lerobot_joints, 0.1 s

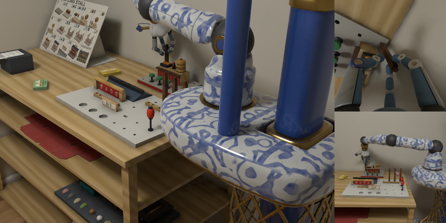R joints -2 82 -74 51 58 65 47, 651 -330 126, 4 -38 -92, -1 -92 38, 19, tips 0 -23 147, 14 6 148, -13 6 148. Torso joints 590. Base. Camera -579 870 647, 64 -63 -43, -70 -72 1
{"j1.pos": -2.2, "j2.pos": 81.7, "j3.pos": -73.8, "j4.pos": 51.5, "j5.pos": 58.5, "j6.pos": 65.1, "j7.pos": 47.3, "grip.pos": 14, "thumb_x.pos": 0.0, "thumb_y.pos": -23.5, "thumb_z.pos": 146.5, "index_x.pos": 14.0, "index_y.pos": 5.7, "index_z.pos": 148.3, "middle_x.pos": -13.3, "middle_y.pos": 5.6, "middle_z.pos": 147.6, "t1.pos": 590.3, "forward.pos": 0.0, "left.pos": 0.0, "turn_left.pos": 0.0}

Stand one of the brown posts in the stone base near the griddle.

{"j1.pos": -2.2, "j2.pos": 81.7, "j3.pos": -73.7, "j4.pos": 51.4, "j5.pos": 58.5, "j6.pos": 65.2, "j7.pos": 47.3, "grip.pos": 15, "thumb_x.pos": 0.0, "thumb_y.pos": -26.5, "thumb_z.pos": 146.5, "index_x.pos": 14.0, "index_y.pos": 6.7, "index_z.pos": 147.2, "middle_x.pos": -14.3, "middle_y.pos": 6.6, "middle_z.pos": 146.7, "t1.pos": 590.3, "forward.pos": 0.0, "left.pos": 0.0, "turn_left.pos": 0.0}
